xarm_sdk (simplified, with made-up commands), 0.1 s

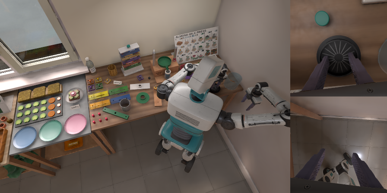R 383 -349 129, 0 0 -100, -75 -66 0, 70. L 529 -72 24, 0 0 -100, 75 -66 0, 51. Base. Camera -607 -68 1391, 44 32 -84, 52 -86 -5
right.set_servo_cartesian([382.9, -349.2, 128.6, -180.0, -0.1, -48.6])
right.set_gripper_position(464)
left.set_servo_cartesian([528.7, -71.9, 24.2, -179.8, -0.1, 48.6])
left.set_gripper_position(337)
base.move(0.0, 0.0, 0.0)

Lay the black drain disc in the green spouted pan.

right.set_servo_cartesian([382.8, -349.2, 128.6, -179.9, -0.1, -48.7])
left.set_servo_cartesian([528.6, -72.2, 21.1, -179.9, -0.1, 48.6])
left.set_gripper_position(490)
base.move(-0.1, 0.0, 0.0)
